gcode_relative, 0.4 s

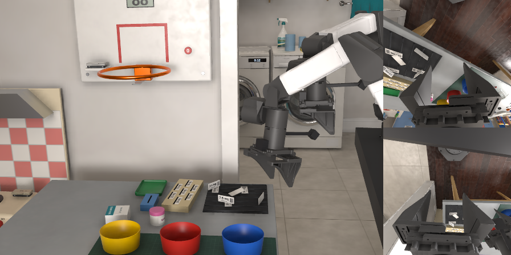R 267 -59 200, -4 -2 -100, -3 100 -2, 75. L 402 144 104, 10 13 -99, -69 73 2, 75. Camera 335 1395 603, 23 -93 -27, -97 -24 -3

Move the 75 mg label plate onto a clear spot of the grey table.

T2 G91 G1 X45.1 Y-40.3 Z-31.3 A4.3 B-5.9 C25.0 S75.0
